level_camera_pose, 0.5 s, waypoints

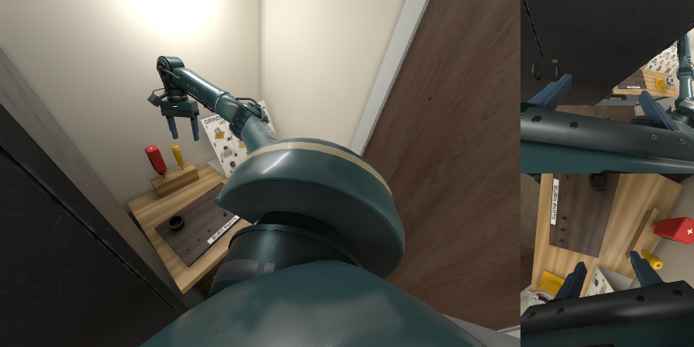R -269 290 572, -2 99 -13, -99 0 17, 71. L -308 -10 -180, -34 60 72, 81 -21 55, 110. Base. Head -73 39. Camera 577, 0 63 78, 100 0 0
R433573393498599487401500517071 L423497205466560572581479555110 B500500500 E500500

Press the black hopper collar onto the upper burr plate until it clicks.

R439579379480594473420500560071
